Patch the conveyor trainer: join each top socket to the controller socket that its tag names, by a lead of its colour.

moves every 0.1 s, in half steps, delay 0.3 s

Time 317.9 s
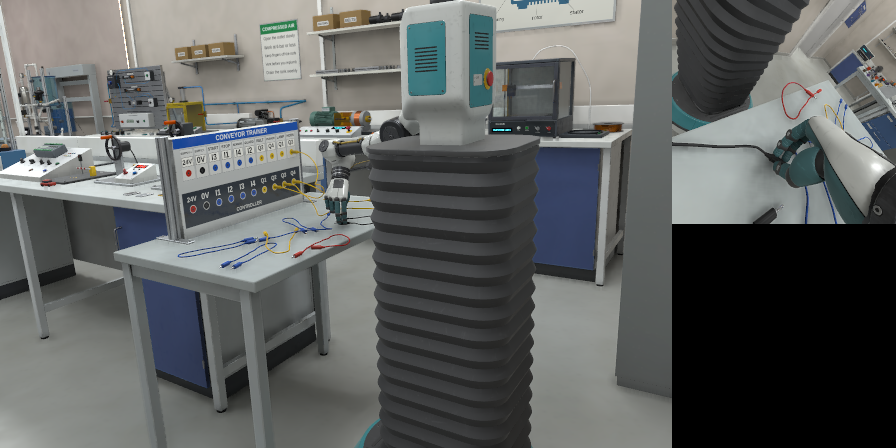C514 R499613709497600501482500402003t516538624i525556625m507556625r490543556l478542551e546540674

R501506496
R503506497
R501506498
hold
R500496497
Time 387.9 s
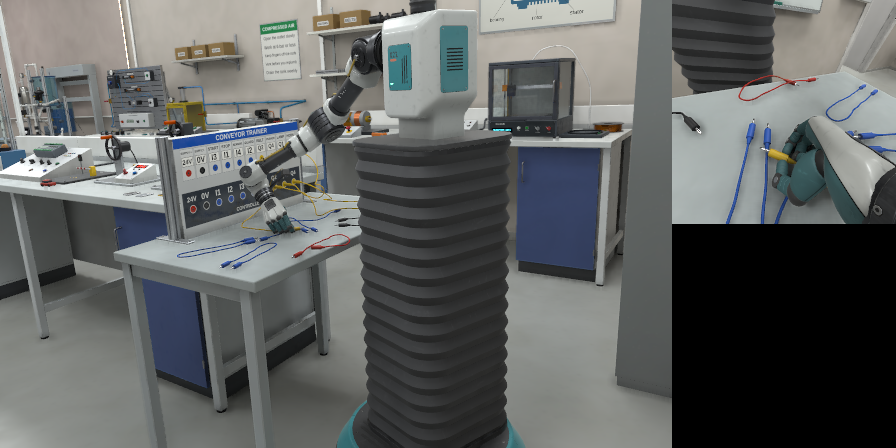C514 R458620701548588507516499401001t519534606i519557608m507543574r490540566l479540559e491533709

Rm500500497r500500497l501501498
Rm500500497l500500498
Rm500500497r500500497l500500498
hold
Rm500500497r500501497l500501498
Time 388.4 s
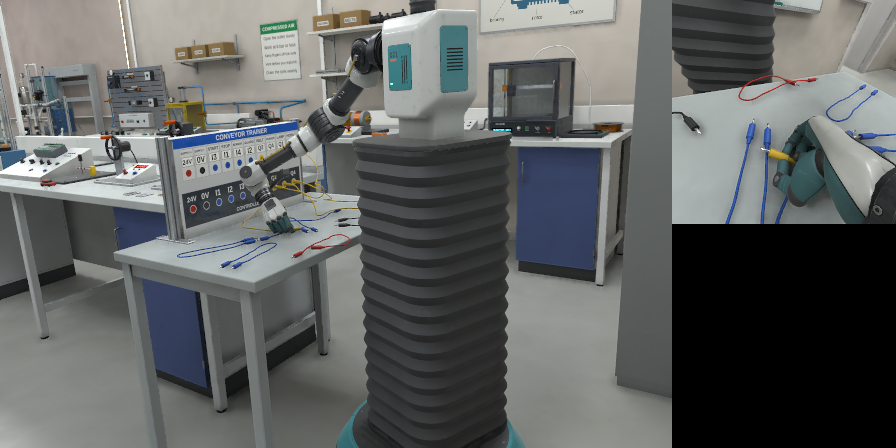C514 R458620701548588507516499401000t518535605i519556607m507543569r490540562l479540555e491533708

hold
hold
Rm500501498r500501498l500501498
R500500500
R493498499
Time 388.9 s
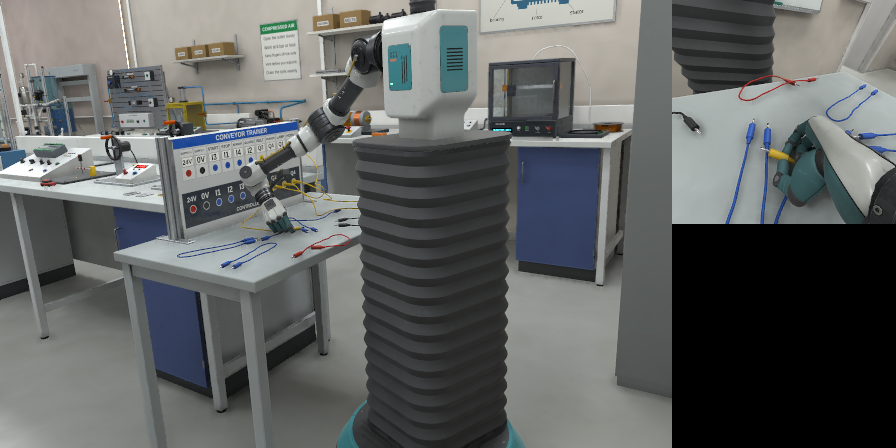C514 R458620701548588507516499401000t518536605i519556607m507543565r490541558l479541552e491533708

R487496497m500501499r500501499
R483496496
R482494493
R481492492
R484482495t501510496i502490495r499501500
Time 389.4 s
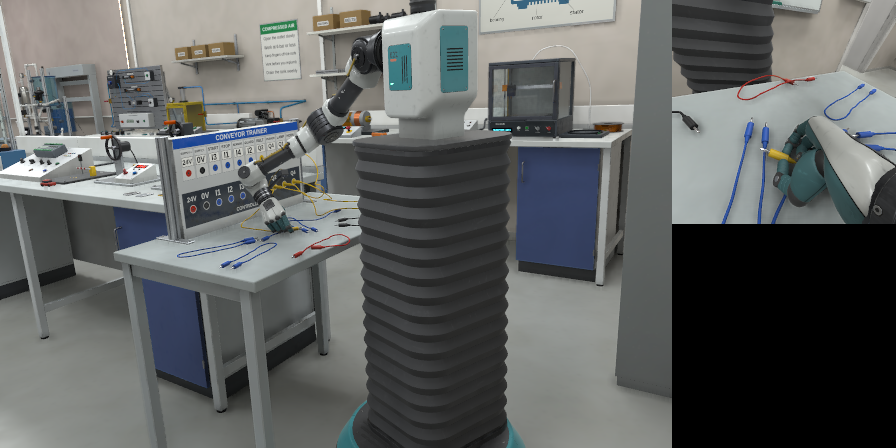C514 R456620701548588507516499401000t518535605i519556607m507545563r490542556l478542551e490534707

R490470500t500506498i501493497r499501499
R497466503503496503500t500505498i501494497
R502474501505488507500
R503478500508478512500i501494497
R504478498510470516500
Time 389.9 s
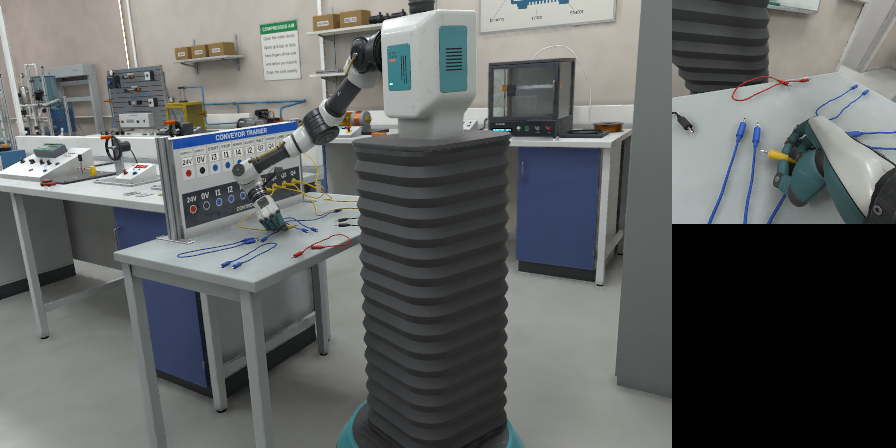C514 R452617701548588507516499401001t518535606i519556608m507545563r490543556l478542551e487534705

R504474498512466517500
R505470497512464517500
R505466497515462517500
R504462498515464517500
R500458500517464517500
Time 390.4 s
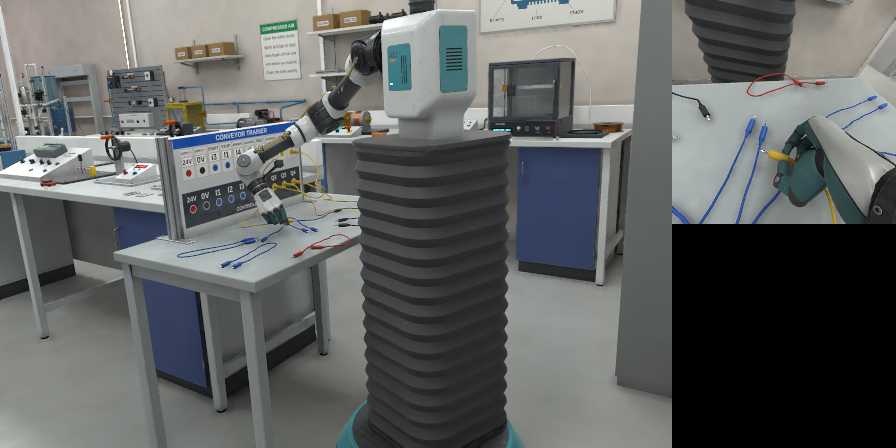C514 R452612702535591523536509407001t517535606i519556608m507545563r490543556l478542550e491526714

R496452499519466518500
R495452493520470514500
R497456485520478511500
R499466476514494501500
R497474469505514491500
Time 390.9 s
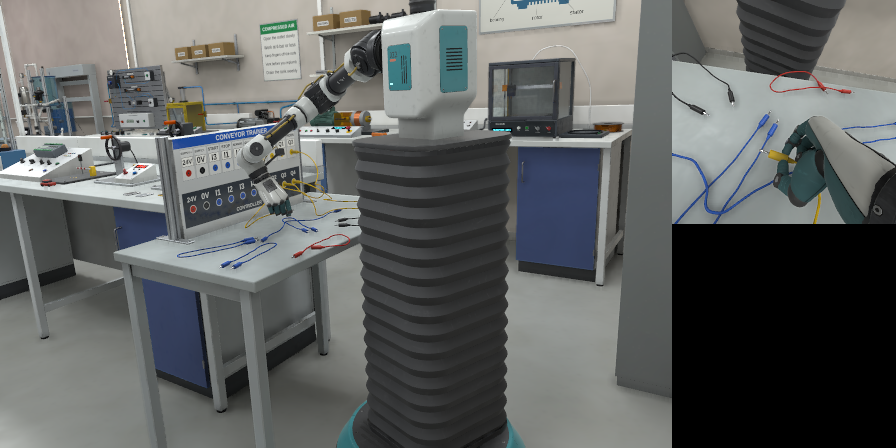C514 R451603703512590542558528424001t517535606i519556608m507545563r490543555l478542550e490510722

R495482468498530480500
R494484469496534473500
R494486472493532471500
R494486475491528470500
R495490481491524472500
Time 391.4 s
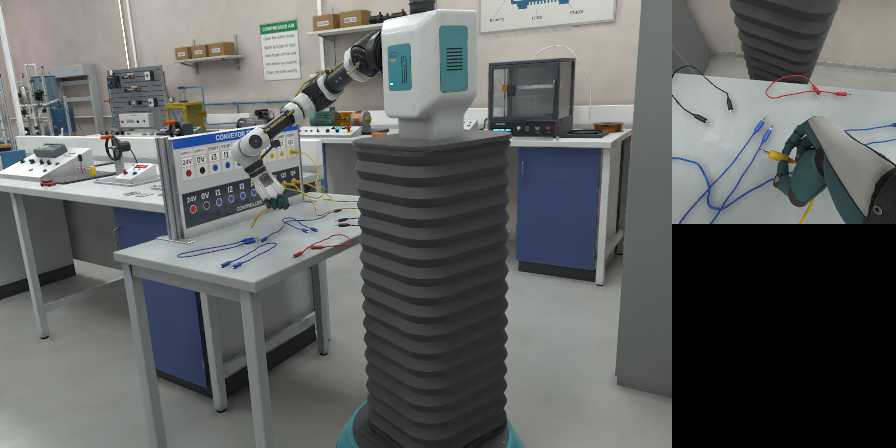C514 R450597697519586547556530423001t517535606i519556608m507545563r490543555l478542550e487509722

R498492483492518478500
R499494489494512485500
R499496494498506493500
hold
hold
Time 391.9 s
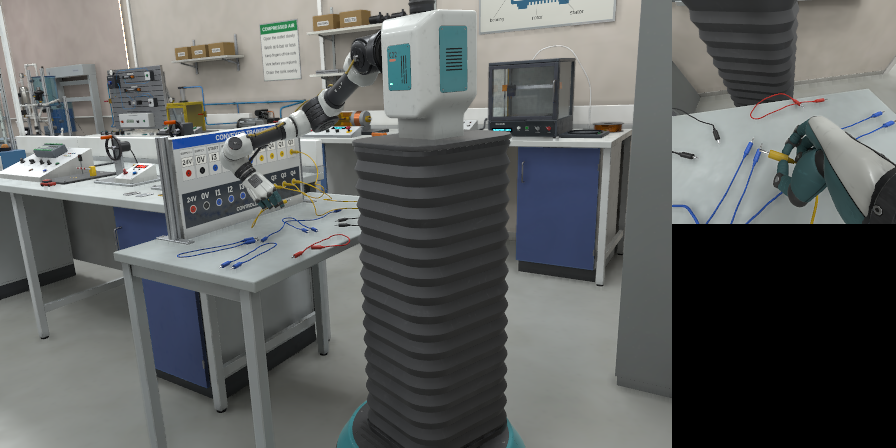C514 R450595692546582535544514411001t517535606i519556608m507545563r490543555l478542550e487524713

hold
R503496497 B500500497
B499502486
B498504471
B496506456
B495507444
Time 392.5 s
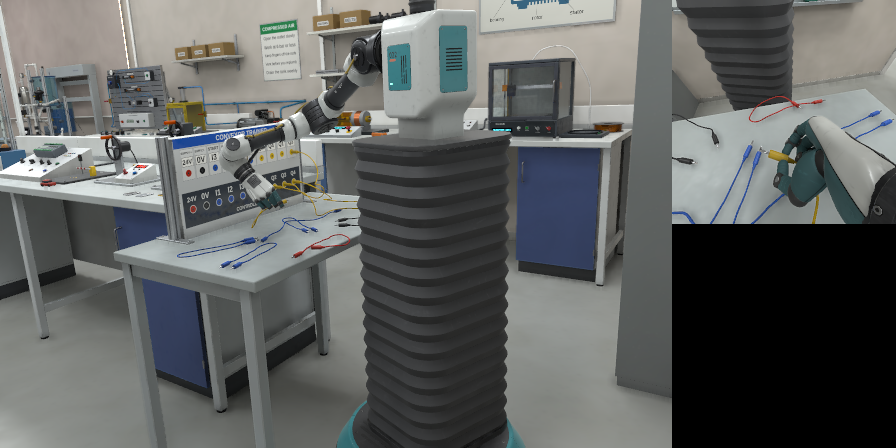C514 R451595692548581534542512410001t517535606i519556608m507545563r490543555l478542550e487526711

B494508435
B494509428
B494510425
B494510425
B494510429
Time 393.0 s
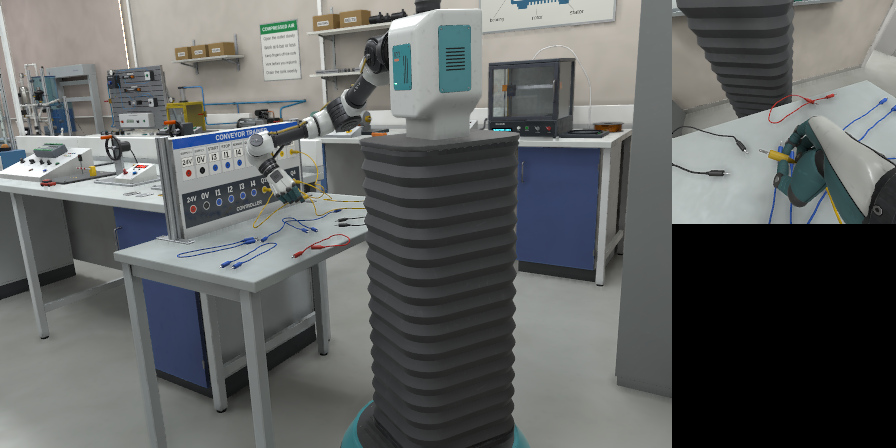C514 R470595709553581524525512404001t517535606i519556608m507545563r490543555l478542550e506526720

B495508436
B496507446
B497505459
B497503474
B499501489
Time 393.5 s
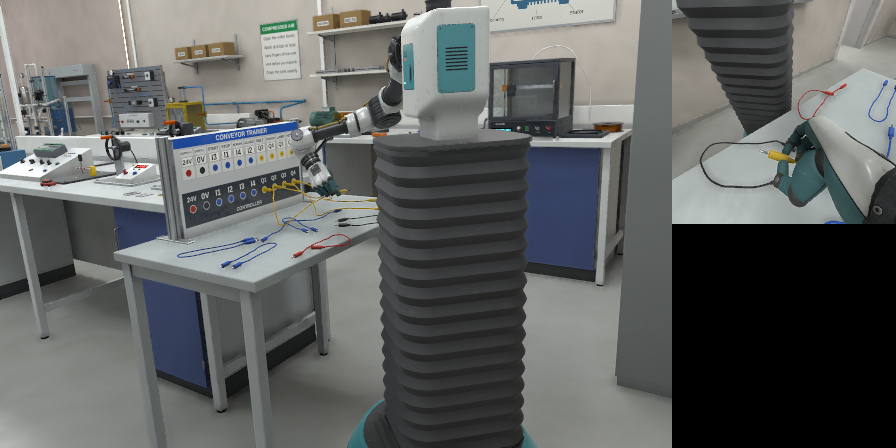C514 R501595724557581510500512401001t517535606i519556608m507545563r490543555l478542550e539526726

hold
hold
hold
hold
hold
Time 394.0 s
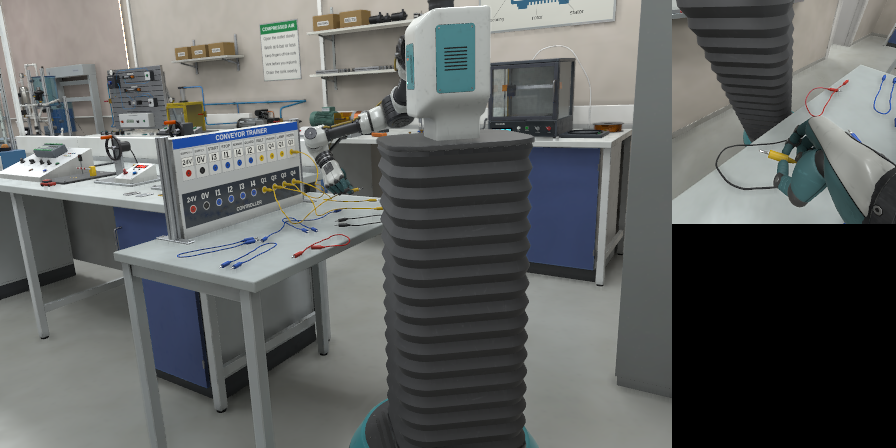C514 R509595728558581506493512401001t517535606i519556608m507545563r490543555l478542550e550526727

R499492502501508498500
R495486506505516497500
R490480512508528493500
R487476516509534492500
R486476517509538492500
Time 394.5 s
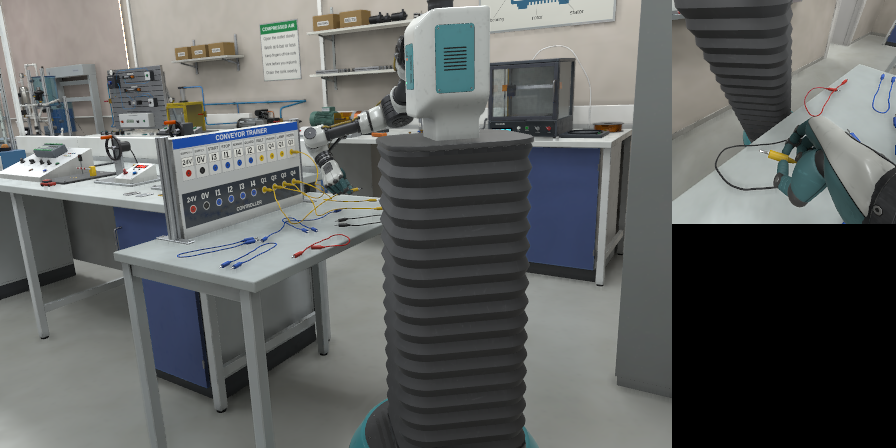C514 R509595728559581505491513401001t517535606i519556608m507545563r490543555l478542550e550526727

R486478517509540492500
R486480517509542492500
R486480517509542492500
R486482517509542489500
R487486516508540491500
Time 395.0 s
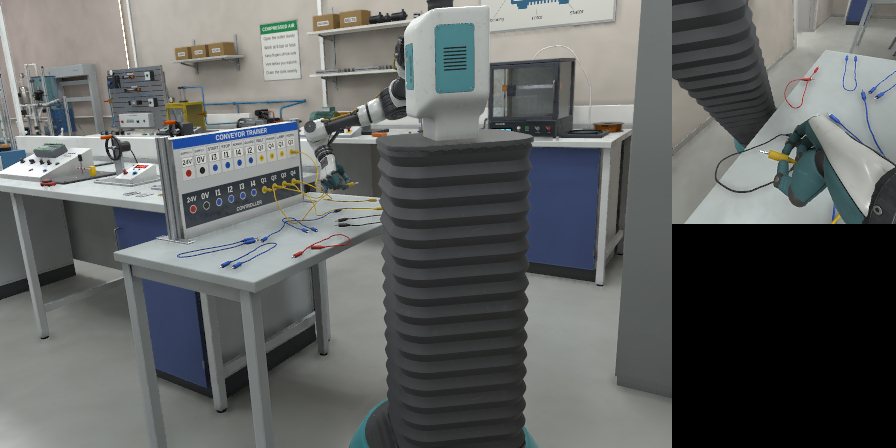C514 R506590731563577493464521409001t517535606i519556608m507545563r490543555l478542550e549519730

R489488517508540491500
R489488517508540491500
R490490515506542489500
R490492515504542488500
R492494517504542488500
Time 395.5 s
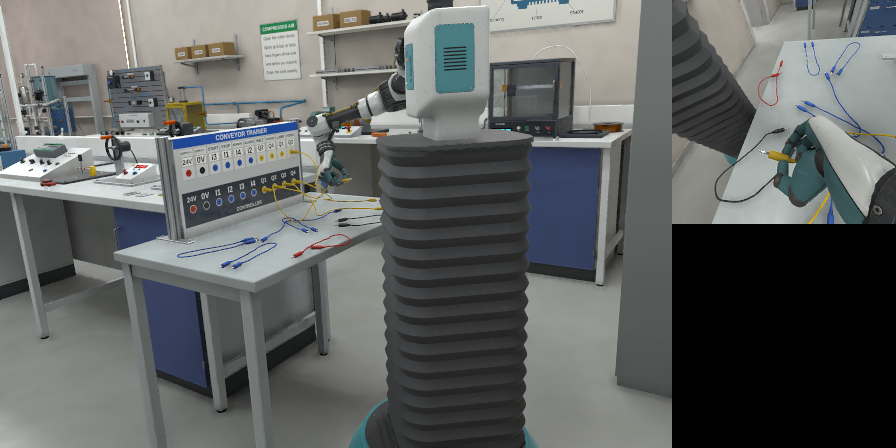C514 R503587735564573476438530427001t517535606i519556608m507545563r490543555l478542550e549513733

R492494517504540488500
R492494514504540488500
R492494514503540487500
R493494515503542487500
R492494517503542487500
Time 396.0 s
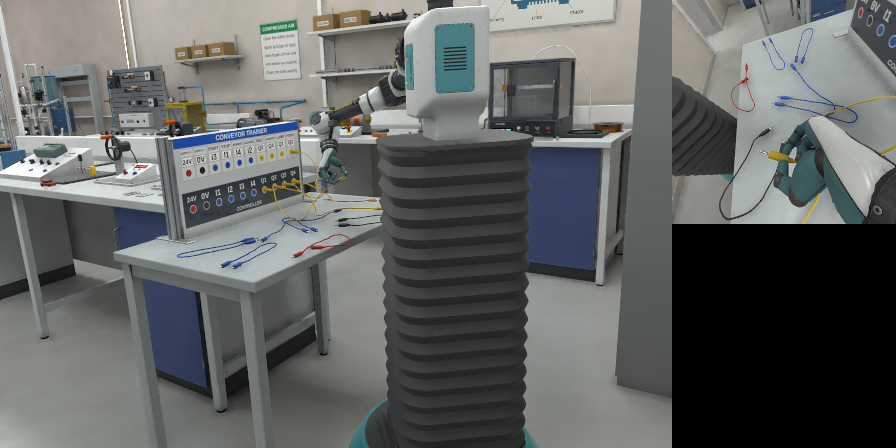C514 R500586739560568458421540453001t517535606i519556608m507545563r490543555l478542550e550509734

R492494517504540485500
R492492517503540484500
R490492515501540486500
R490492515501540486500
R490492515501540486500
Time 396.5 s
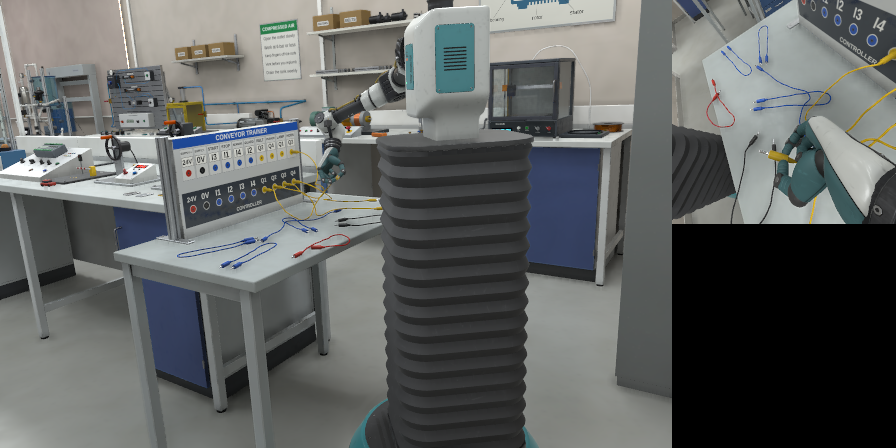C514 R497585743550563440415550482001t517535606i519556608m507545563r490543555l478542550e550505736

R490490515501540483500
R487492516501540483500
R487492516500538484500
R486494514501538486500
R485494516501540486500
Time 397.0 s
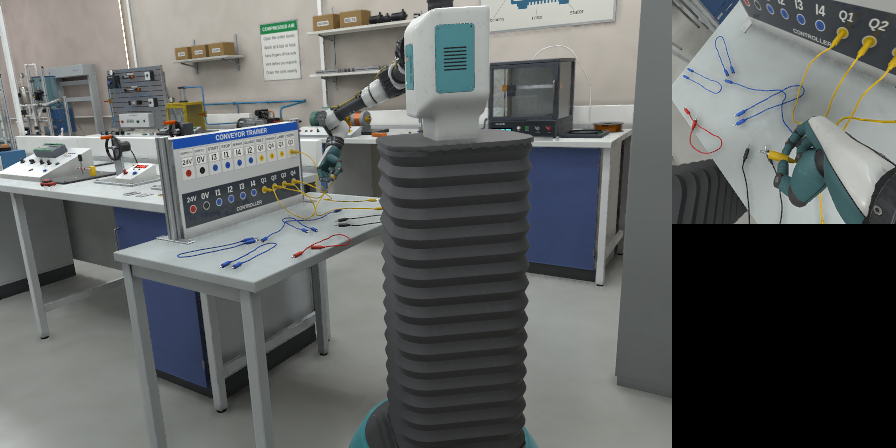C514 R494584747536558426421561509001t517535606i519556608m507545563r490543555l478542550e550502737

R483496515503540484500
R482498513501542486500
R477500512503540487500
R474500510502540488500
R470500509503542490500
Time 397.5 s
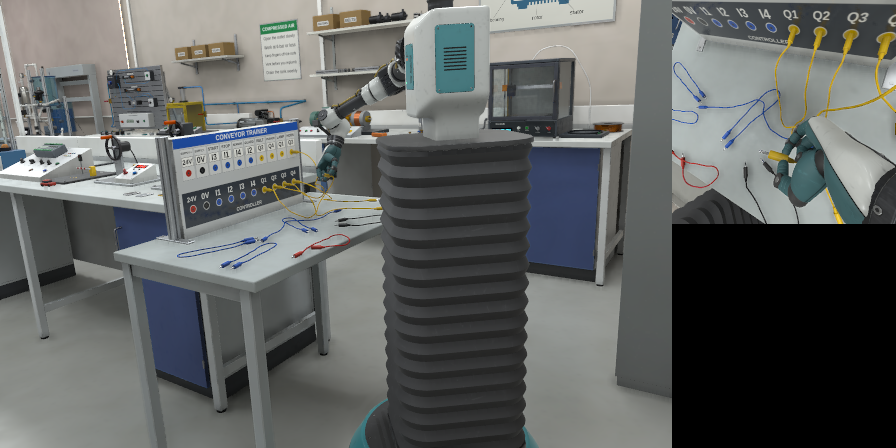C514 R489584751517555418436570533001t517535606i519556608m507545563r490543555l478542550e550500737

R468502508503542490500
R464504507505542491500
R460506501503542493500
R454504499505542494500
R451502497508542493500
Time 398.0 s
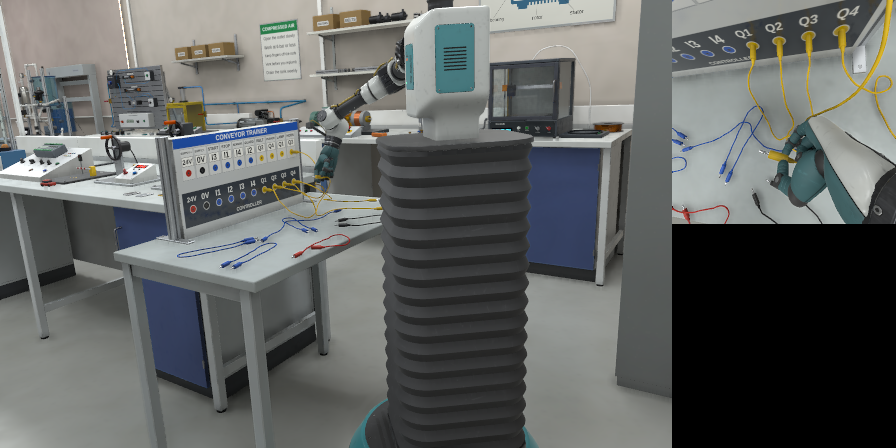C514 R481586754494556417458574553001t517535606i519556608m507545563r490543555l478542550e550498737

R448498491512542492500
R446496484516540490500
R449490480520536491500
R454484481526534490500
R463474491530532491500
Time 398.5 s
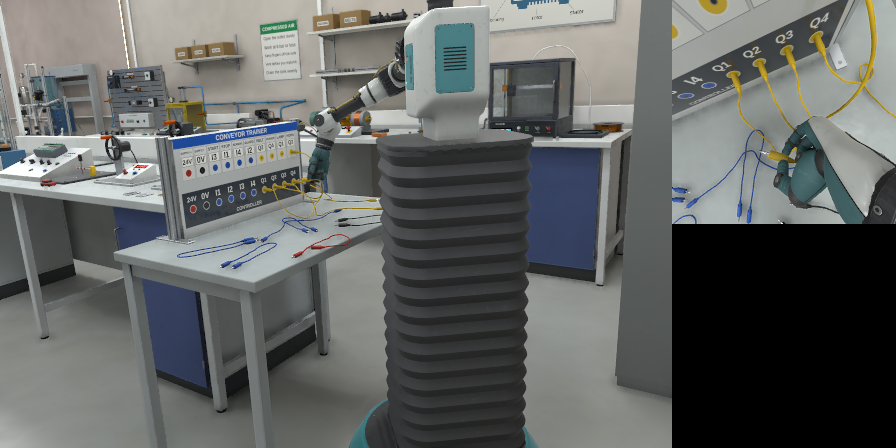C514 R468587755471562427483572567001t517535606i519556608m507545563r490543555l478542550e551500737

R468466502533530494500
R477460515532528498500
R481458523534528499500
R492458529531530499500
R497460529531530499500t501507497
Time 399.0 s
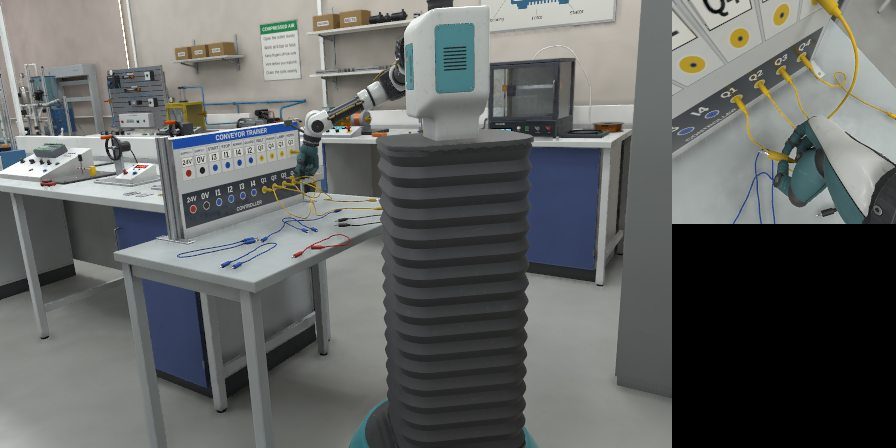C514 R458584754460578452507555583001t517535606i519556608m507545563r490543555l478542550e551504736

R507466529533530501500t501506498
R516472528533530501500t501507497
R524478527530530501500t501508497i502492496
R530482527530532501500t501507497i501493496
R537486527531532499500t501506498i501494497
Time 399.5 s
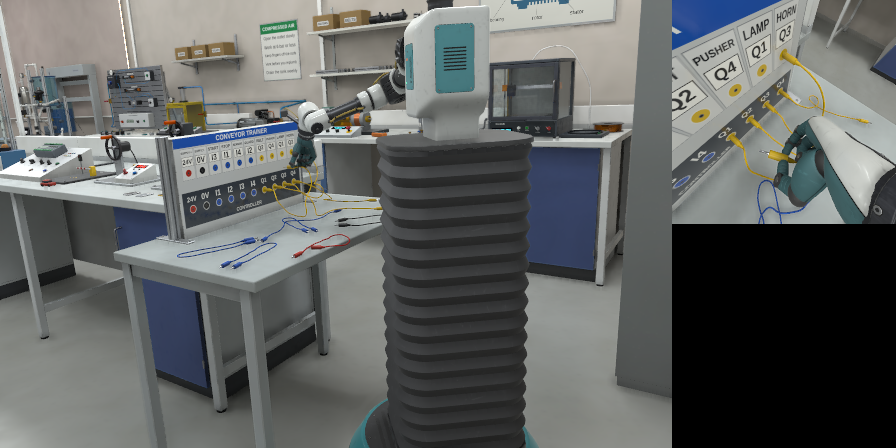C514 R457576762452586484528532591001t517535606i518556608m507545563r490543555l478542550e552507735

R540486527530532498500t501506497i501493496
R541484525529530495500t501508497i502492496
R534482525526530493500t501509495i502491495
R505480532514520486500t501510495i502490494
R472478541499510479500t501512494i501489493
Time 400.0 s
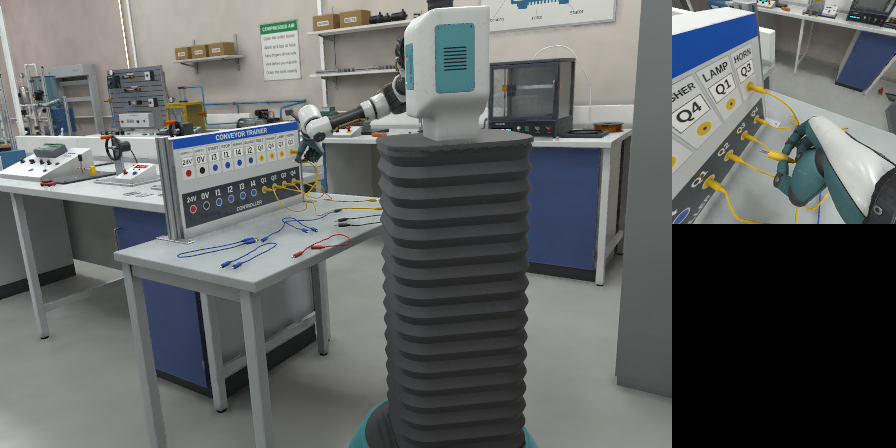C514 R464572771453586518551510586001t517535606i519556608m507545563r490543555l478542550e554515733

R455480546489500478500t502513493i502488492
R459488541487494482500i502488493
R473492530490494490500
R489494514495496496500
Rt501512494i502489494
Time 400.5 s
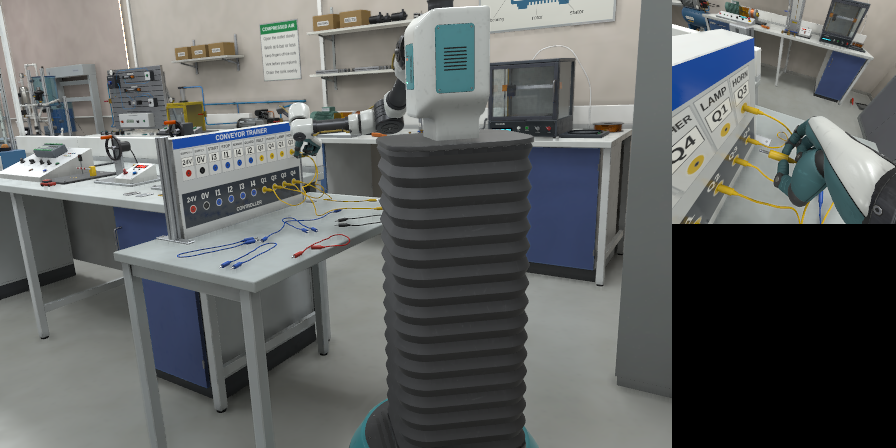C514 R462569780467591526560499580000t517535606i519556608m507545563r490543555l478542550e542530723

Rt501508496i502492496
Rt501506498i501494498
Ri501494497
hold
Rt501506497
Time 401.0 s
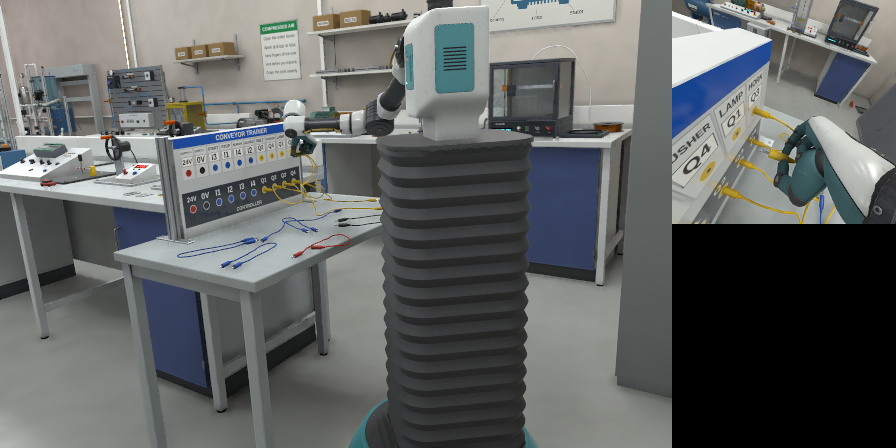C514 R460568783469593522558500582000t517535606i519556608m507545563r490543555l478542550e535531720

R501496498
R498496509500504500500
R492494522502508501500
R483494527
R476496524
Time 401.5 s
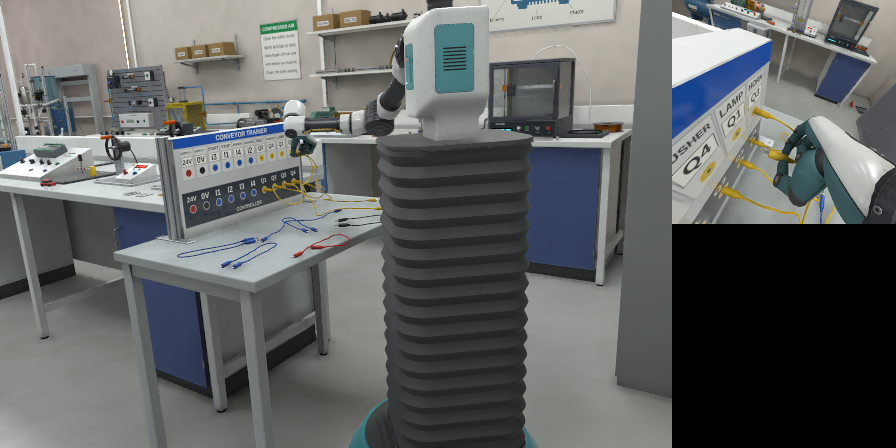C514 R460568783469592522558500581001t518535606i518556608m507545563r490543555l478542550e535531720

R473496517
R476496514502500501500
R485494509
hold
hold
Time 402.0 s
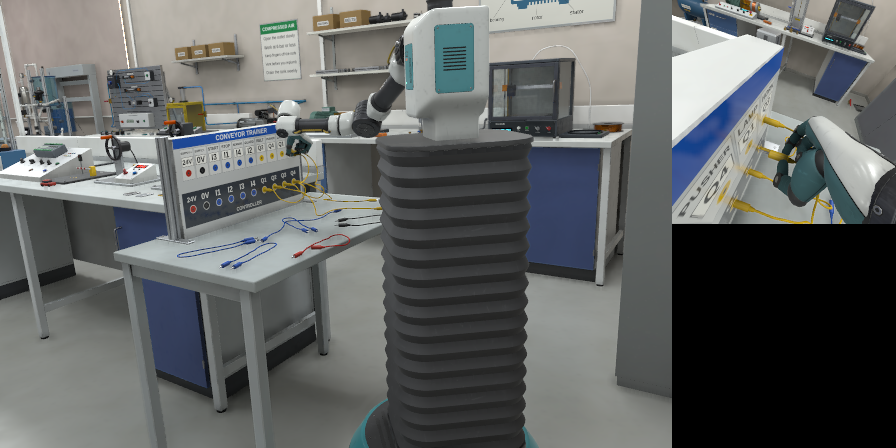C514 R455568789469592523561500579001t518535606i518556608m507545563r490543555l478542550e525531715

hold
hold
R503496497
R504496495
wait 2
R504494498
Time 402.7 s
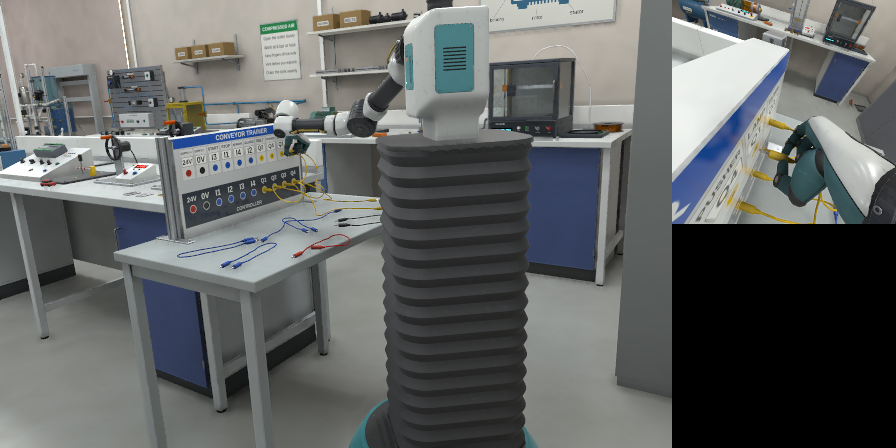C514 R453568790469592524561500579001t518535606i518556608m507545563r490543555l478542550e521530714

hold
hold
R497496500
R493496502
R490496502
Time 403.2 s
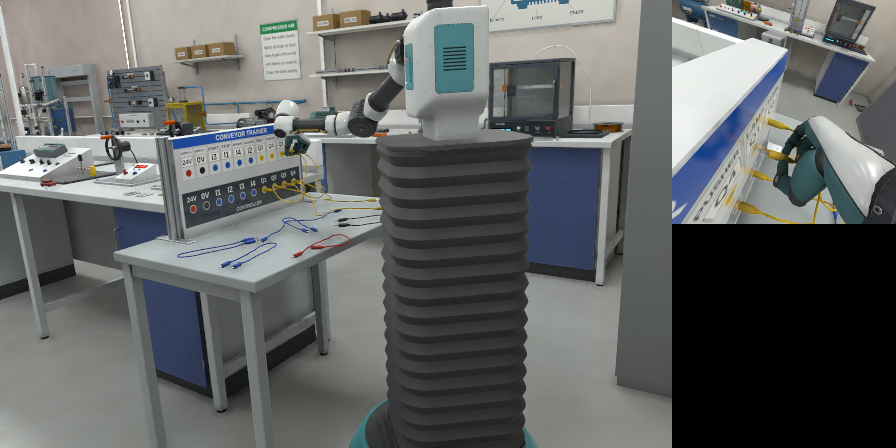C514 R454568790469592524561500579001t518535606i518556608m507545563r490543555l478542550e522530714

R490498502
hold
hold
hold
hold
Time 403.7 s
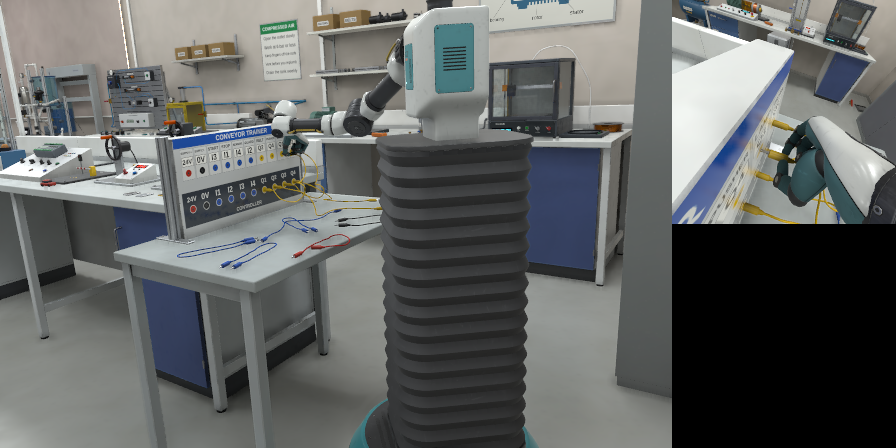C514 R451568791469592524561500579001t518535606i518556608m507545563r490543555l478542550e518529713

R501494498
R500494500
R497494500
R497494500
R494496501t501507497i502493496
R493496502t501509496i502491495
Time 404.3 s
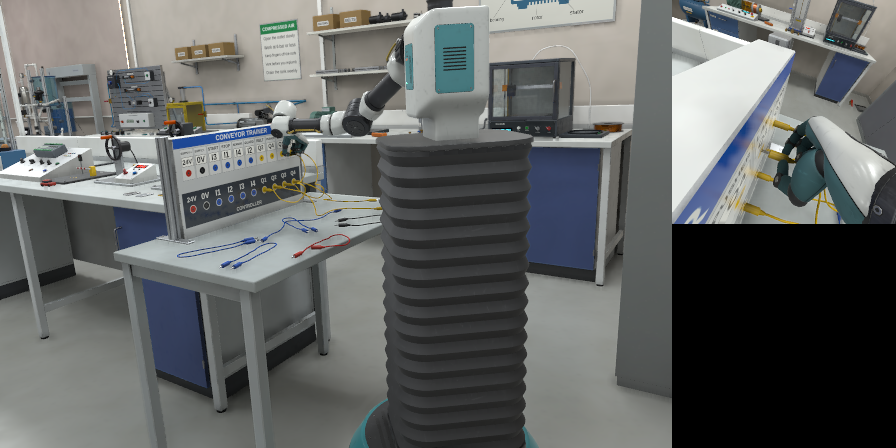C514 R451568792469592524561500579001t517535606i518556608m507545563r490543555l478542550e517529712

R490496502t501510495i502490494
R492496504t502511495
Rt502512494i502488493
R496496499
hold
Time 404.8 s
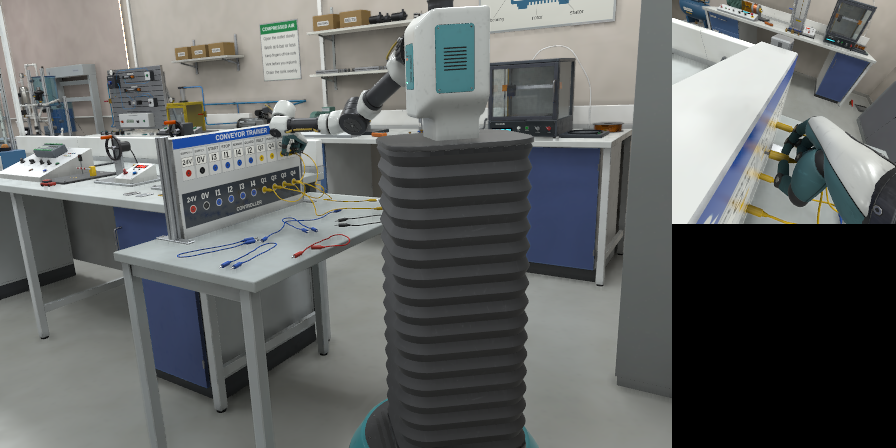C514 R450568792469592524561500579000t517535606i519556608m507545563r490543555l478542550e515528711

Rt503512494
hold
Rt504519489i504482488m500500501r500500501l500500501
R496496499t506526482i506476481
R492496501t506527481
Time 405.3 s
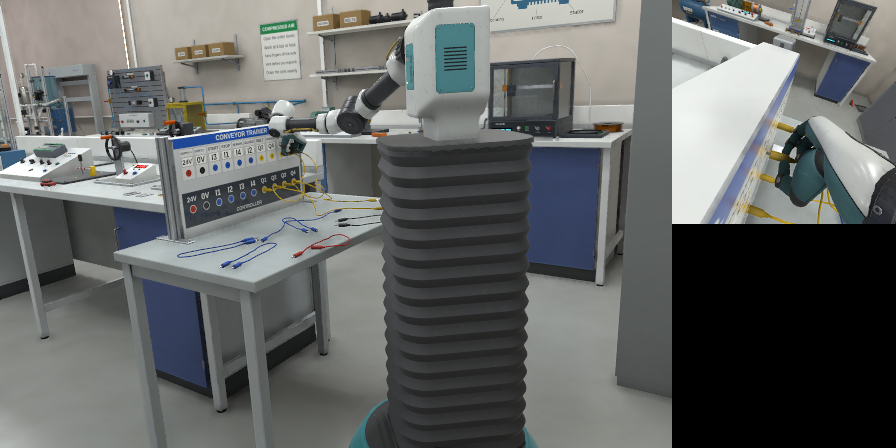C514 R450568793469592524561500579000t516536606i519556608m507545563r490543555l478542550e514527711

R489496504
R486494504m500500499r500500499
R484494507i506475480
R481494508
R481494508
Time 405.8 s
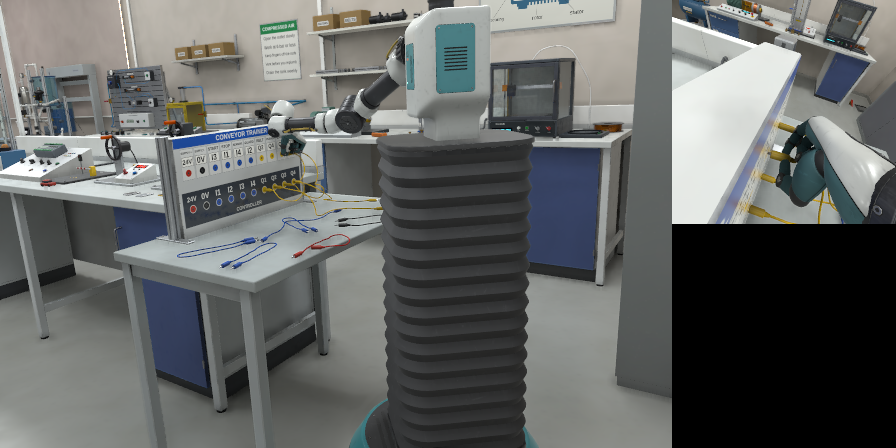C514 R449568793469592524561500579000t515536605i519556608m507545564r490543557l478542551e512526710

R481494508
hold
R484494507
hold
hold
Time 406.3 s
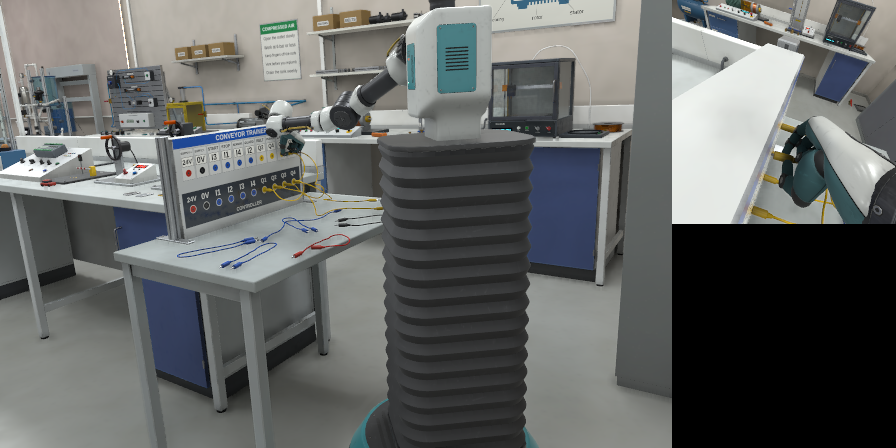C514 R448568794470592524562500579000t511538604i519556607m507545563r490543556l478542551e508523709

hold
R490494502t508519489i505480487
R496494499t503507497i502492496
R499494494t500499500i500501500
R505496491t500497500i500503500
R510496488t500496501i499503500
